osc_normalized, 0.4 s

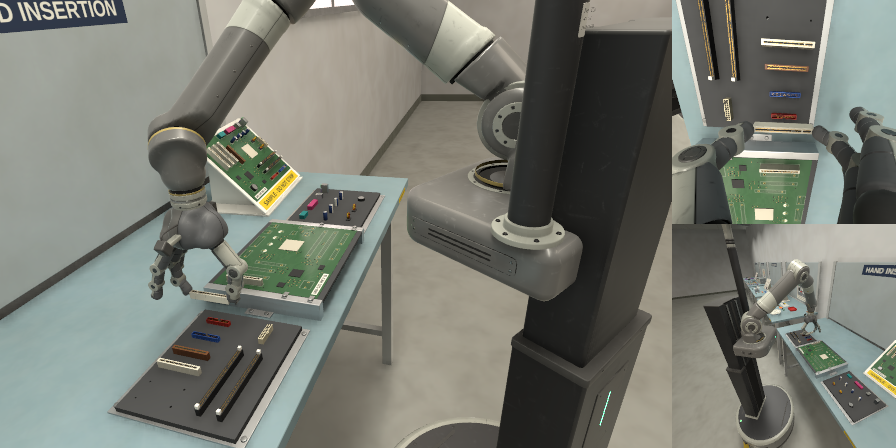R 388 447 107, 0 1 -100, 83 56 1, 79, tips 0 -53 176, 30 94 176, 0 49 178, -30 94 176. Base. Camera -322 658 575, 72 -53 -45, -61 -79 -6

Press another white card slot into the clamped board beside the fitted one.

[0.348, -0.525, -0.031, 0.000, 0.000, 0.000, 0.16, 0.000, 0.000, 0.000, 0.000, 0.000, 0.000, 0.000, 0.000, 0.000, 0.000, 0.000, 0.000, 0.000, 0.000, 0.000]
